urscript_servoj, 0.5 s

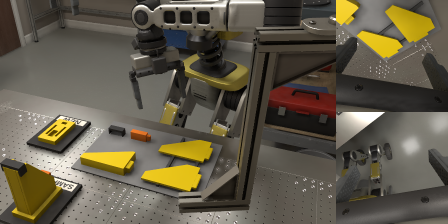R joints -8 127 26 111 -50 90 -148, 345 -313 1119, 0 0 -100, 0 -100 0, 110. L joints 110 35 -102 110 -80 95 -48, 400 152 986, 2 21 -98, -86 50 9, 105. Torso joints 381. Base. Camera 959 661 1422, -64 -55 -53, -66 75 0
servoj([-0.1383, 2.2162, 0.4591, 1.9399, -0.8794, 1.5670, -2.5746]) # right
rq_move(0) # right
servoj([1.9135, 0.6108, -1.7879, 1.9222, -1.3938, 1.6560, -0.8399]) # left
rq_move(12) # left
set_torso([0.381])
set_base([0.000, 0.000, 0.0000])

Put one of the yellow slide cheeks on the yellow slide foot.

servoj([-0.1380, 2.2164, 0.4592, 1.9392, -0.8790, 1.5680, -2.5751]) # right
servoj([1.8647, 0.6390, -1.9043, 1.8507, -1.4733, 1.6216, -0.5991]) # left
set_base([0.000, 0.000, 0.0002])
